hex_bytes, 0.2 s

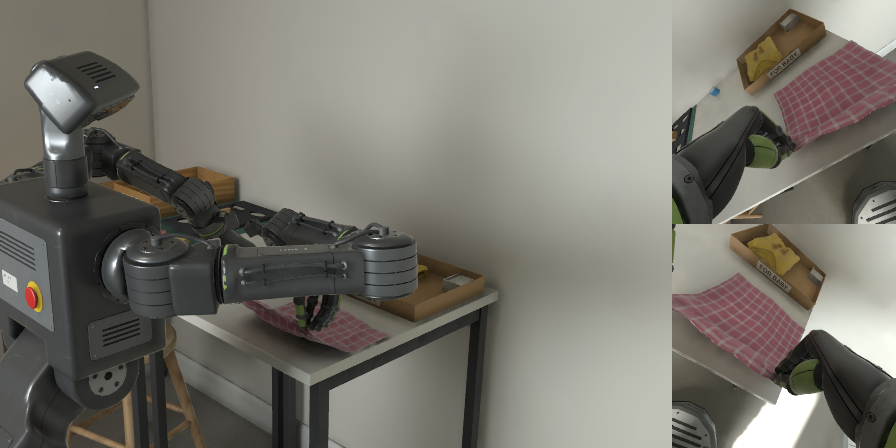R -42 672 1462, -12 99 -3, 68 10 72, 0, tips 14 37 125, 19 50 125, 3 49 125, -13 47 122, -28 49 109. L -188 672 1616, -3 99 -10, -73 -9 -68, 0, tips 15 -45 123, 24 -47 125, 3 -48 125, -12 -47 122, -27 -49 110. Base. Camera 753, 1 31 95, 100 -2 0

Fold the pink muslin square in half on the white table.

7FF8167AC80E7FF801FFE8008008008008008008008008008008008008008008008077E27A37EB8007FFFFE800800800800800800800800800800800800800800800800800800
